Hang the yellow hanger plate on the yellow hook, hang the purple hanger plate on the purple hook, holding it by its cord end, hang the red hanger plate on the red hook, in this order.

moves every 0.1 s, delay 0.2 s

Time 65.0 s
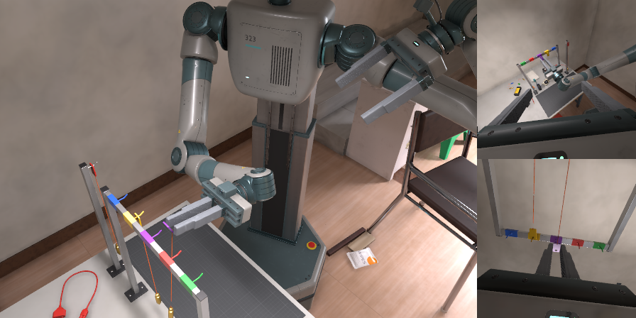C540 R464665392426482435566500425019e461706497 L559615434422561486481499598128e661642449

hold
hold
hold
hold
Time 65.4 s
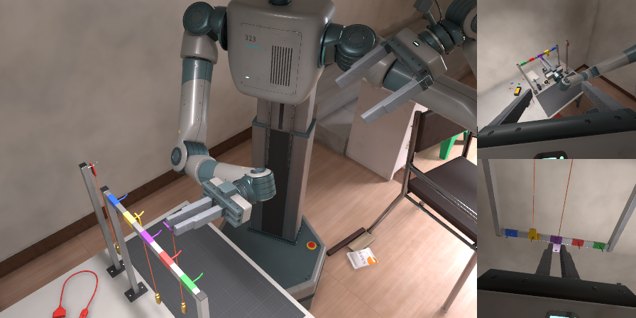C540 R464665392426482435566500425019e461706496 L559615434422561486481499598128e661642449

hold
R497500501
R494501500
R493502499
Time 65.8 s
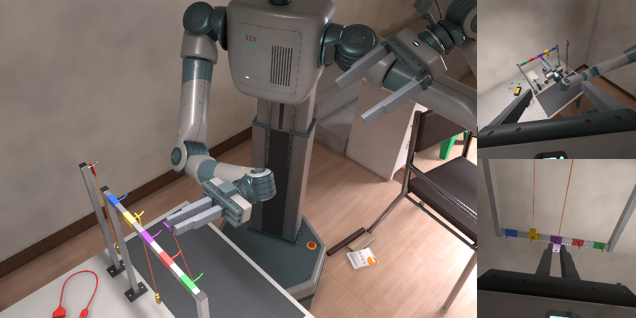C540 R464665392426482435566500425019e461706497 L559615434422561486481499598128e661642449

R492503498
R493503497
R493503497
R493503496
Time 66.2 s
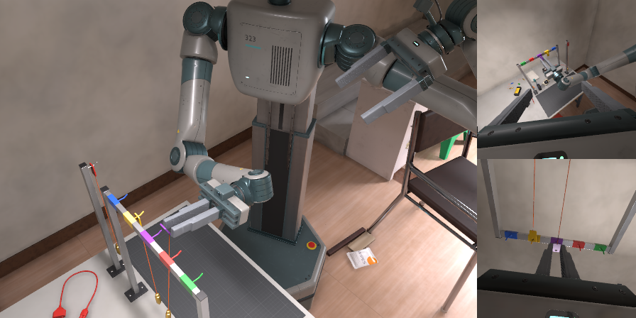C540 R462666391426482435566500425019e460706497 L559615434422561486481499598128e661642449

R493503496
R493503496
R493502496
R493501496
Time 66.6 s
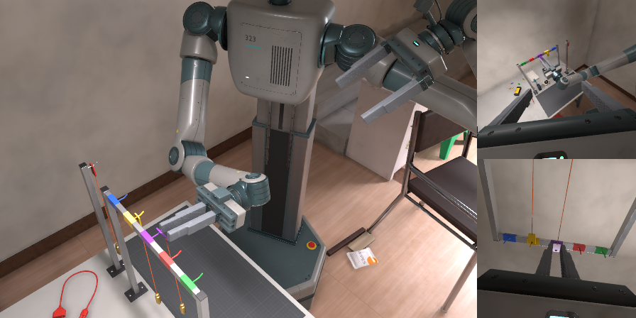C540 R460668389426482435566500425019e459705497 L559615434422561486481499598128e661642449

R494499497
R495499498
hold
hold
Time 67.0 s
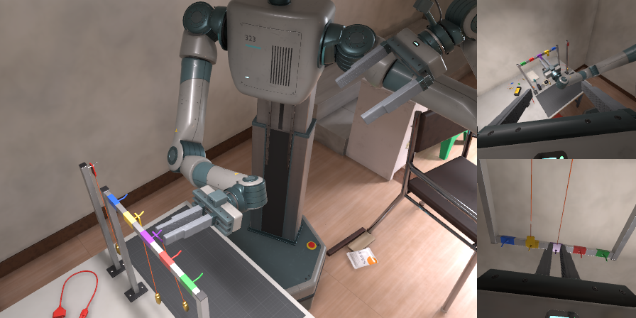C540 R458668387426482435566500425019e459705496 L559615434422561486481499598128e661642449

hold
hold
hold
hold
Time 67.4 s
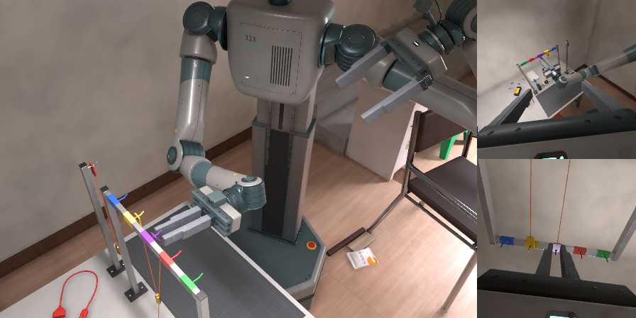C540 R458668387426482435566500425019e458705496 L559615434422561486481499598128e661642449

hold
hold
hold
hold
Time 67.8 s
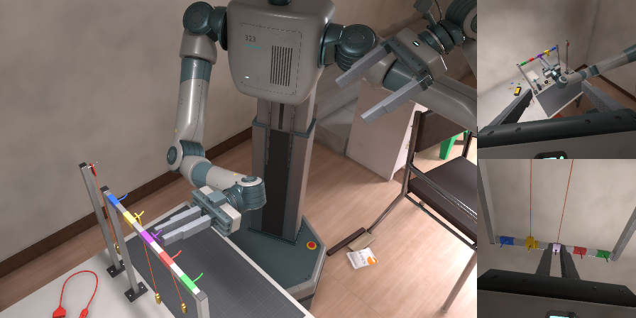C540 R458668387426482435566500425019e458705496 L559615434422561486481499598128e661642449

hold
hold
hold
hold
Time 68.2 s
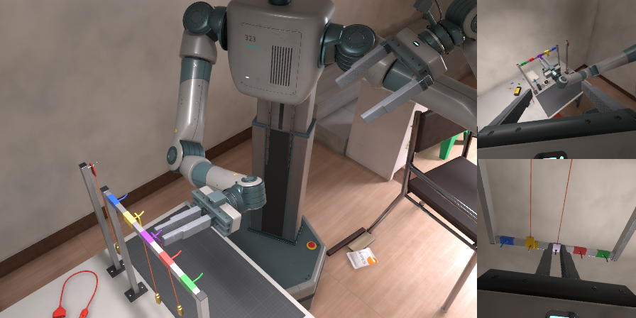C540 R458668387426482435566500425019e458705496 L559615434422561486481499598128e661642449

hold
hold
hold
hold
